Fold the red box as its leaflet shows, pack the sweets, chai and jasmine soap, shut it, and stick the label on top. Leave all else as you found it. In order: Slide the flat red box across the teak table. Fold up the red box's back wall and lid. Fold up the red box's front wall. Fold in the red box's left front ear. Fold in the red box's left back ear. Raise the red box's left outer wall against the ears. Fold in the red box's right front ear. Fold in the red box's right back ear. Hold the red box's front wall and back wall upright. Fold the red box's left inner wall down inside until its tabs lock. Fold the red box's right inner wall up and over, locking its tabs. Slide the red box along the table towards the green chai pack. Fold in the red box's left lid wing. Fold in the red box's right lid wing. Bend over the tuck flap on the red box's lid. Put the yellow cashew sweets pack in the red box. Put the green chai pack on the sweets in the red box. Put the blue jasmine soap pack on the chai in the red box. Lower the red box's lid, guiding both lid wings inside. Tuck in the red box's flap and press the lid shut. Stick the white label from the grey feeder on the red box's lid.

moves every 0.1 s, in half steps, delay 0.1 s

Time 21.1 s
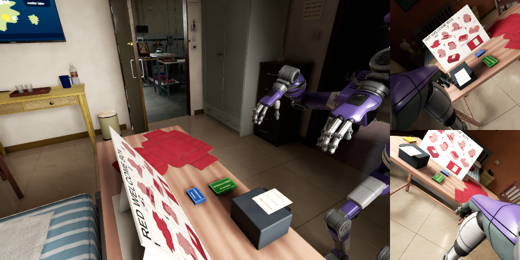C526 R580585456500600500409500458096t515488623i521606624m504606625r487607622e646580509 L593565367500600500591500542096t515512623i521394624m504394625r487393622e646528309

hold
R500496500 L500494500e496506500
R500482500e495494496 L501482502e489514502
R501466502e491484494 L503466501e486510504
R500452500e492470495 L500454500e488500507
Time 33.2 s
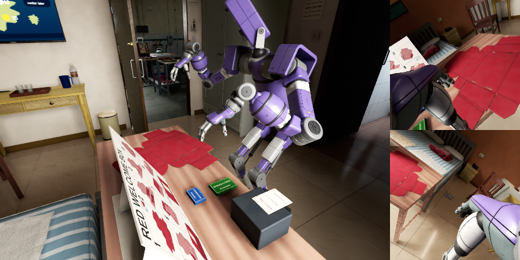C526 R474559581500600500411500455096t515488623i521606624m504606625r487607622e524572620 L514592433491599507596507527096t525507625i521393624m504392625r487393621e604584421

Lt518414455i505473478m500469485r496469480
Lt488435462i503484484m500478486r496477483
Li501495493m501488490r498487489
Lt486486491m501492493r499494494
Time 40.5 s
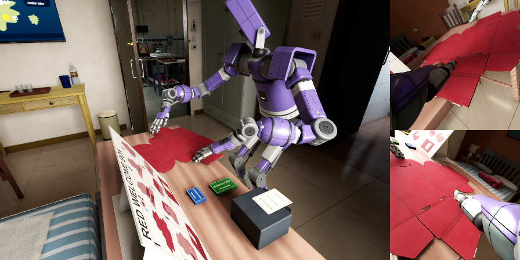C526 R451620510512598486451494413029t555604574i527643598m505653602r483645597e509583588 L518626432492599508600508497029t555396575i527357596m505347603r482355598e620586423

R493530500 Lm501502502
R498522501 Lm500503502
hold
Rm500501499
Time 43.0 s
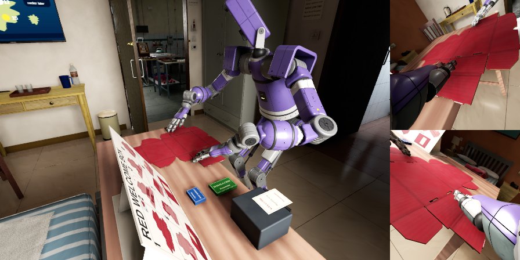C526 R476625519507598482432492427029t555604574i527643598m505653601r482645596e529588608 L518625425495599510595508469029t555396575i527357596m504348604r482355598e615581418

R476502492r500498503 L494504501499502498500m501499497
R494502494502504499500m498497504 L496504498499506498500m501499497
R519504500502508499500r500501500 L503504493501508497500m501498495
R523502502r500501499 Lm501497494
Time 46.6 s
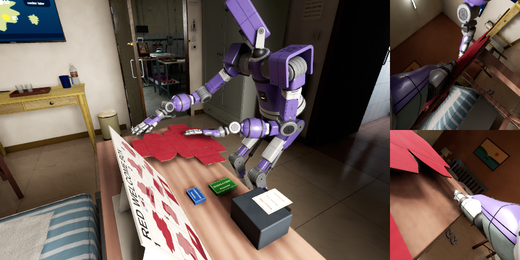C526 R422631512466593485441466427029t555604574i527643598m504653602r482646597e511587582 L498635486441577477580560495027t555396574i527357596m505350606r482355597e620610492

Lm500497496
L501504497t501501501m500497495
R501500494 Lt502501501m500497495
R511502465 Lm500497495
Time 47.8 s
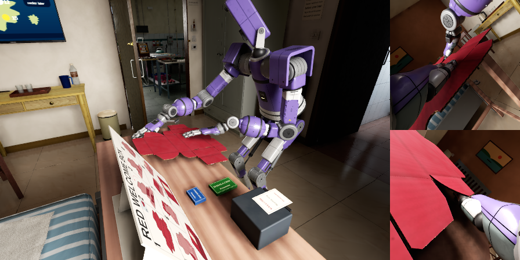C526 R428630492465592484444466424029t555604574i527643598m504653602r482646597e511590569 L500634488458589486590543501032t556396574i526354594m504345598r482355597e616611481

R484442493505460511500t501500500 L503512501501500487500t500501502m501502502e486500485
R494436494505460511500 Li502504505m501503504e491500496
R501432494504462510500t499501500i500503495 Lm501504506r501503504
R511434495502460511500i500503495 Lt500499500i503505506r501504504
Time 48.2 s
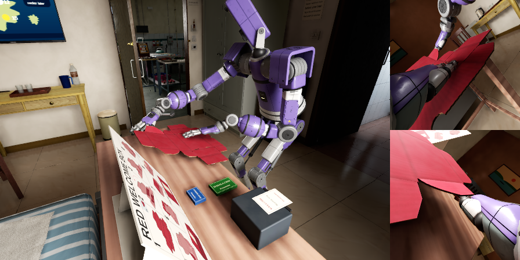C526 R425619491463590478470466411029t557603574i527641600m504653602r482646597e502579573 L501634488462592489592538502034t556397575i526353592m504343595r482352594e614611476

R521436499502460511500t499500500i500503494 Lt499499499m501505507
R529440501500460512500t501500499i500503494 Li503506507m502505507r501505505
R538442504500462512500t501500499i500503495 Li503507507m502505508r501504505
R551448510500470514500t502500499i500501500 Li503508508m502505508
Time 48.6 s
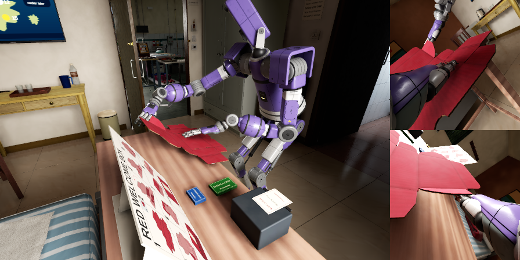C526 R428605490463587468499466406029t553604575i526643596m504653602r482646597e499574576 L501634488461591488592539502033t556396575i526353593m504343596r482353594e614611477

R565450521498482520500i500499502 Li503508509r501504505
R582462536496496524500t502500498i500498503 Li502509510m501506508r500505506
R594470548495506529500t503500498 Li502509510m501506507
R602486554493510530500 Lm501507508
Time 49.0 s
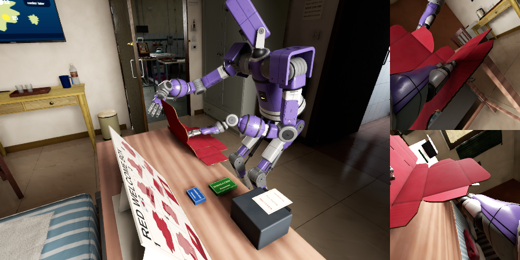C526 R441595494455581462517466408029t554604575i526644596m504653602r482646597e503575589 L501634488462592489592539502031t555396574i527355595m505345600r483355597e614611477

R606500552493510530500t502500499 Lm501505506
R601520548495510529500t502500499 Lm501506506
R595536542494508528500 L504518500m501505504r500501501
R585556539496506519500t502499500 Li503508508m501504504
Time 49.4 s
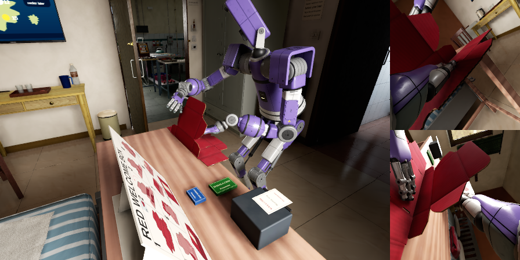C526 R461594505436568463517466408029t555605574i526644597m504653602r482646597e519577611 L501633488462592489592539502029t555396574i526356596m504347602r483357600e614611477

R574568536499504510500t503499500 Lm501505505r500501501
R545550523t502499500 Lt501501501r500501501
R517522508501500502500t503499500 Lm501506505
Lr500500501
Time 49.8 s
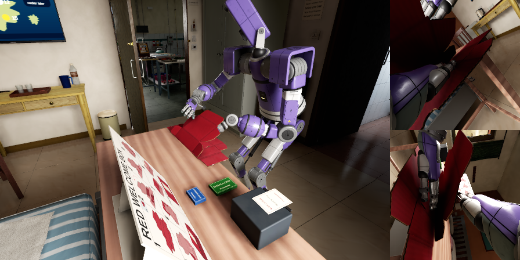C526 R476604512429561464518465408028t553605574i526644597m504653602r482646597e536583618 L501633488462592489592538502029t555396574i527356596m505346602r483356599e614611476

Rt506498500 Lm501506506r500499500
Lm501504505
Li502509509r500498497
Rt506497500e515518490 Lm500505506r500499499
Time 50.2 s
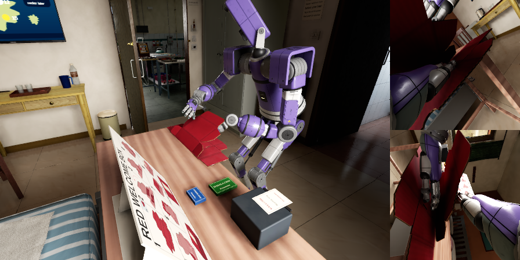C526 R476604512429560464518465408028t554605574i526644597m504653602r482646597e536583618 L501633488462592489592538502030t556396574i527356596m505347601r483356599e613611476

Re529536479 Lm500506507
Rt506497500e540544473 Lm500506506r500499498
Re544548465 Lr500497496
Rt508497500e548552456 Li502509510r500498497
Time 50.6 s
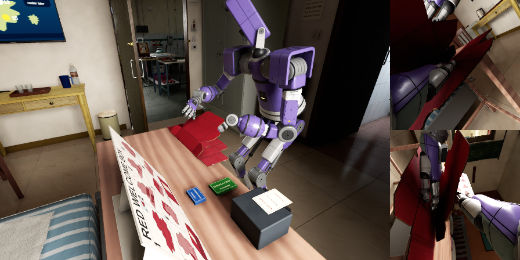C526 R476604512429560463518465408029t554604574i526644597m504653602r482646597e541589615 L501633488462592489592538502030t556396574i527356596m505347602r483355598e614611476

Rt508497500e551554449 Lm500506506
Rt508497500e552552439 Lm500507507
Re547544443 Li502508509r500498498
Rt504498500 Li503508508m500507507
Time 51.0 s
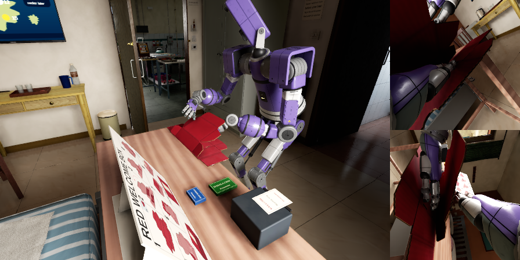C526 R476604512429561464518465408031t558603574i526644597m504653602r482646597e551599605 L501633488462592489592539502029t556396574i527356597m504347602r483356599e614611476

Li502509509m500506507
Li502510510r499498497
Li503508508
Rt504499499
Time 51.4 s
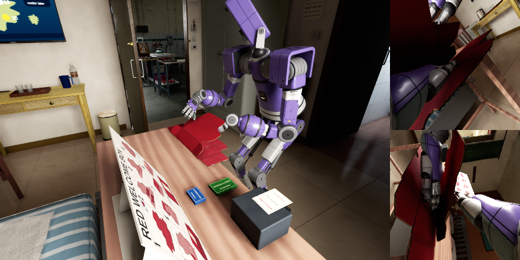C526 R476605512429561464518466408031t557603574i526644597m504653602r482646597e554602601 L501633488461592489592539502029t556396575i527357598m504348603r482354597e614611476

Rt503499499 Li503507507m500505505
Lt500500499i503507506m500504505
Li503507506m500504504r500498497
Rt505499500 Li503506505
Rt505498500 Li503505504r500498498
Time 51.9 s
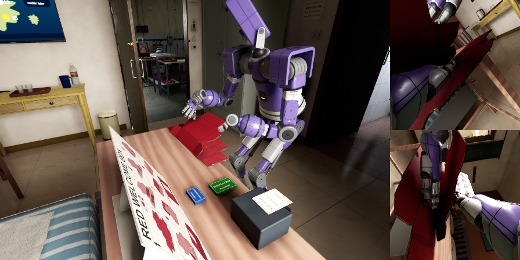C526 R476605512429561464518466408031t557603574i526644597m504653602r482646597e554602601 L501633488461592489592539502029t555396574i527357598m504347603r482355598e614611476

Rt503499500 Li503504503m501504504r500498498
R500502500t501500500 Li503504502r500498497
Rt496502500 Li503503501r500499498
Rt499500500 Lt498499501i503503501
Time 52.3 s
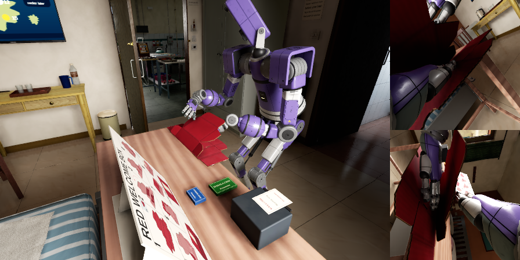C526 R476605512429561464518466408030t556603574i526644597m504653602r482646597e554602601 L501634488462592489592539502030t555396574i527355596m504346602r482354597e614611476

Rt500499500 Li503504502r500500499
Rt502499500 Lt499500502i503505504
Rt501500500 Lt500501502i502504504
Lt501501502i502504505r500499498
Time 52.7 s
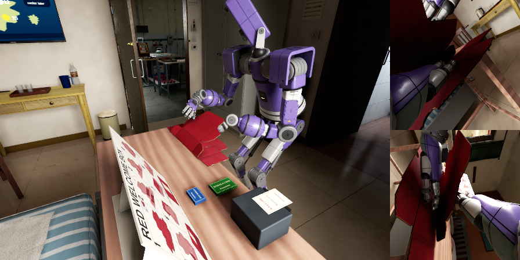C526 R476605512429561464518466408029t552605574i526644597m504653602r482646597e554602601 L501634488462592489592538502029t555395573i528356594m504346601r482356599e614611476

Rt499500500 Lt500501502i501504505
Lt501502502i501504505m500506507r500499497
Rt499500501 Li501504505
Li501505506r500499497
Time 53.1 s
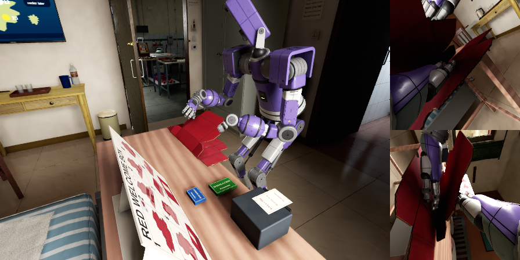C526 R476605512429561464518466408028t549606574i526644597m504653602r482646597e554602601 L501634488462592489592538502029t555396574i528356594m504346601r482356599e614611476

R479484489501498497500t500500501 Lr500499496
R449458471502492492500e419498466 Lt499501502i501505506r500498496
R423446461503490486500 Lt501501502r500498496
R414450457504490481500t501499500 Li501505507m501506506r500499500
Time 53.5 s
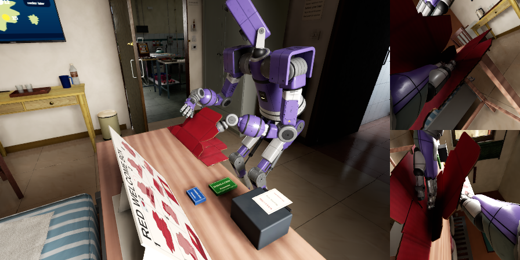C526 R472601510432563462519466408027t549606575i526644597m504653602r482646597e547602598 L501634488462592489592538502030t555396574i527356595m504346601r482355597e614611477

R408464463506494475500t502499500 Lt500501502r500501502
R407480468505496471500t505499500 Lt501502502i500506507m501506506
R406496478504500469500t505499500 Li500505506
R405508488506506468500t504499500e428460441
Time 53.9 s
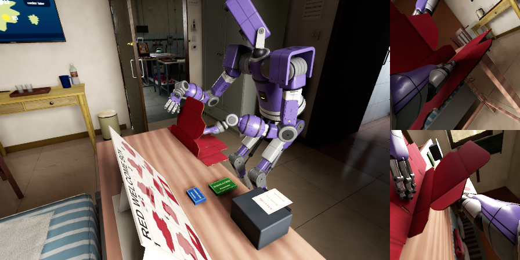C526 R454594502445575462518466408028t551605575i526644597m504653602r482646597e522595587 L501633488462592489592538502030t555396574i527356596m504347602r482355597e614611476

R412520506509512469500 Lt500501502m501506506
R425528523510514470500 Li501506507
R442530546511514472500t501500500
R464526563515510474500 Lt502502502i500508508
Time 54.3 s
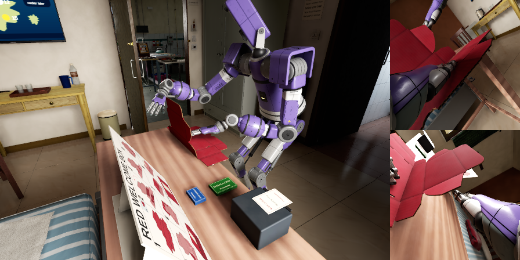C526 R436598503462587469505468405030t556604575i526644597m504653602r482646597e509586578 L501633488462592489592539502030t555396574i527356596m504347602r482355597e614611476

R489522580519506474500t501500500 Li500509509m502506507
R510518591519502474500t499500500 Li500508508
R530516592519498474500t499500500 Li501506505
R544518588519494474500t499500500 Lt502501501i501505505m502506506
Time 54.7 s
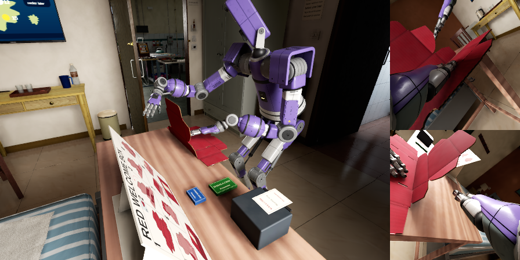C526 R433602516476595480496478403030t557604575i526644597m504653602r482646597e505581583 L501633488462592489592539502029t555396575i527356597m504347602r482355597e614611476

R560516581520490476500
R575516571520488476500 Li500506506
R562512546514490482500
R530508521 Lt502502501
